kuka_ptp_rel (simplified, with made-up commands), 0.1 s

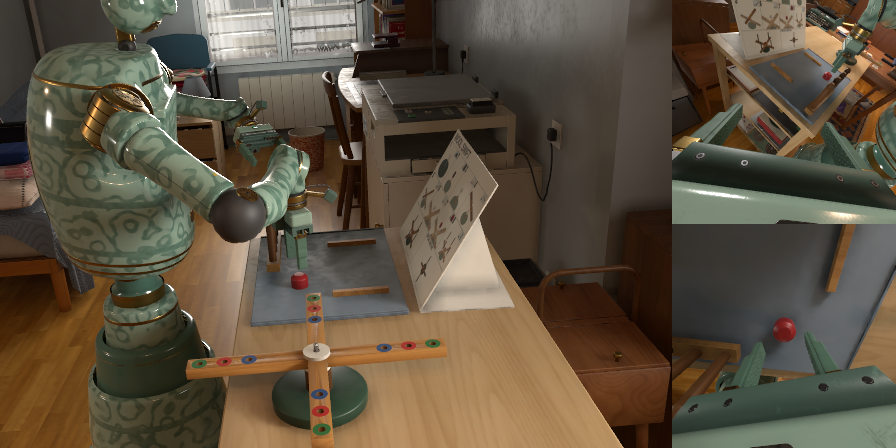R joints 64 43 -79 120 99 -112 -85, 378 -163 856, 0 0 -100, 28 -96 0, 56. L joints -41 65 29 122 138 -53 126, 355 307 947, 41 -78 -47, -85 -51 11, 110. Torso joints 324. Base. Camera 320 -1533 1486, 10 92 -38, 99 -13 -6

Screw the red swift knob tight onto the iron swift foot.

R: PTP_REL {A1 -1.69, A2 -0.60, A3 -0.09, A4 -1.62, A5 -2.49, A6 1.45, A7 -1.62}
